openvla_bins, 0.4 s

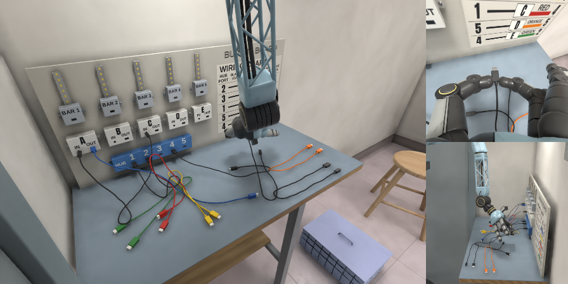R 121 -37 811, 3 13 99, 98 -21 0, 9, tips 0 -19 158, 30 107 170, 0 13 160, -30 112 167. Camera 505, -3 -86 -51

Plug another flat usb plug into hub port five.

83 116 95 127 107 114 0 128 130 127 128 130 127 128 126 127 128 126 129
